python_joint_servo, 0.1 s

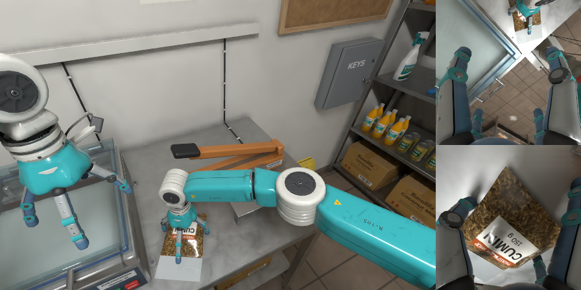R joints 90 1 -83 41 -87 80 -4, 517 55 11, 0 0 -100, -48 -87 0, 119, tips 0 -64 123, 96 0 108, 0 68 123, -96 0 108. L joints 114 61 -77 88 -62 105 -35, 450 220 344, 0 0 -100, 0 -100 0, 126, tips 0 73 123, 73 0 123, 0 -73 123, -73 0 123. Torso joints 426. Camera 157 98 654, 70 -31 -65, -42 -91 -2
right.servo_j([1.578, 0.024, -1.444, 0.724, -1.519, 1.391, -0.070])
right.gripper.move(0.119)
right.move_thumb(0.000, -0.064, 0.123)
right.move_index(0.096, 0.000, 0.108)
right.move_middle(0.000, 0.068, 0.123)
right.move_ring(-0.096, 0.000, 0.108)
left.servo_j([1.988, 1.068, -1.338, 1.539, -1.079, 1.828, -0.607])
left.gripper.move(0.126)
left.move_thumb(0.000, 0.073, 0.123)
left.move_index(0.073, 0.000, 0.123)
left.move_middle(0.000, -0.073, 0.123)
left.move_ring(-0.073, 0.000, 0.123)
torso.move(0.426)

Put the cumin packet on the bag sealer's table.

right.servo_j([1.575, 0.022, -1.445, 0.720, -1.520, 1.390, -0.073])
right.gripper.move(0.100)
right.move_thumb(0.000, -0.048, 0.125)
right.move_index(0.091, 0.000, 0.113)
right.move_middle(0.000, 0.041, 0.126)
right.move_ring(-0.091, 0.000, 0.113)
left.servo_j([1.988, 1.067, -1.339, 1.537, -1.079, 1.828, -0.609])
